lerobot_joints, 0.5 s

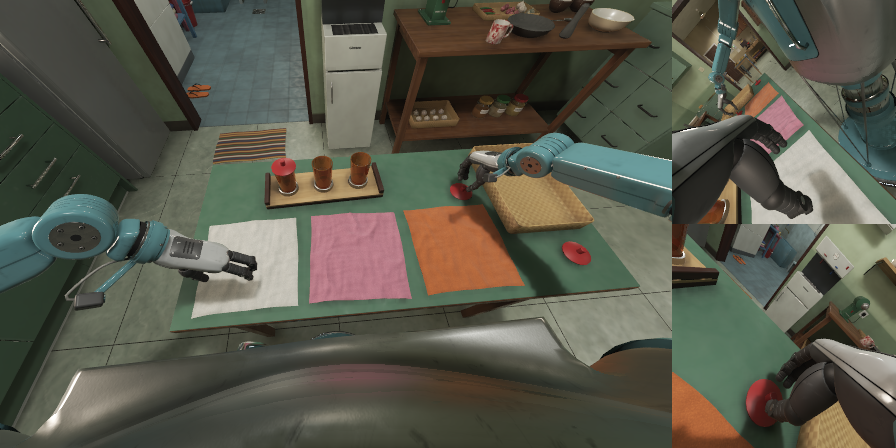R joints 69 68 -86 84 63 -32 28, 543 -441 832, 0 -1 -100, 100 4 0, 29, tips 15 25 124, 22 69 125, 4 69 125. L joints 43 74 -56 135 90 -56 -40, 298 200 903, 1 0 -100, 0 100 0, 75, tips 15 -1 124, 21 -91 125, 4 -91 125. Torso joints 307. Base. Camera 135 -7 1346, 51 -5 -86, -10 -100 0
{"right_j1.pos": 69.1, "right_j2.pos": 67.9, "right_j3.pos": -86.5, "right_j4.pos": 84.3, "right_j5.pos": 63.0, "right_j6.pos": -32.1, "right_j7.pos": 28.2, "right_grip.pos": 30, "right_thumb_x.pos": 15.0, "right_thumb_y.pos": 25.0, "right_thumb_z.pos": 124.2, "right_index_x.pos": 21.6, "right_index_y.pos": 69.0, "right_index_z.pos": 125.4, "right_middle_x.pos": 4.5, "right_middle_y.pos": 69.1, "right_middle_z.pos": 125.1, "left_j1.pos": 42.6, "left_j2.pos": 73.7, "left_j3.pos": -55.8, "left_j4.pos": 134.8, "left_j5.pos": 89.7, "left_j6.pos": -55.8, "left_j7.pos": -40.5, "left_grip.pos": 78, "left_thumb_x.pos": 14.8, "left_thumb_y.pos": -1.3, "left_thumb_z.pos": 124.4, "left_index_x.pos": 21.2, "left_index_y.pos": -91.5, "left_index_z.pos": 125.4, "left_middle_x.pos": 3.6, "left_middle_y.pos": -91.5, "left_middle_z.pos": 125.4, "t1.pos": 307.3, "forward.pos": 0.0, "left.pos": 0.0, "turn_left.pos": 0.0}

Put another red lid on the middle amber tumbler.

{"right_j1.pos": 67.5, "right_j2.pos": 66.7, "right_j3.pos": -86.7, "right_j4.pos": 82.0, "right_j5.pos": 63.4, "right_j6.pos": -29.8, "right_j7.pos": 27.7, "right_grip.pos": 30, "right_thumb_x.pos": 15.2, "right_thumb_y.pos": 25.0, "right_thumb_z.pos": 124.2, "right_index_x.pos": 21.6, "right_index_y.pos": 69.0, "right_index_z.pos": 125.4, "right_middle_x.pos": 4.5, "right_middle_y.pos": 69.0, "right_middle_z.pos": 125.1, "left_j1.pos": 42.6, "left_j2.pos": 73.7, "left_j3.pos": -55.8, "left_j4.pos": 134.8, "left_j5.pos": 89.7, "left_j6.pos": -55.8, "left_j7.pos": -40.5, "left_grip.pos": 78, "left_thumb_x.pos": 14.8, "left_thumb_y.pos": -1.4, "left_thumb_z.pos": 124.4, "left_index_x.pos": 21.2, "left_index_y.pos": -90.8, "left_index_z.pos": 125.4, "left_middle_x.pos": 3.6, "left_middle_y.pos": -91.7, "left_middle_z.pos": 125.4, "t1.pos": 307.3, "forward.pos": 0.0, "left.pos": -0.2, "turn_left.pos": 0.0}
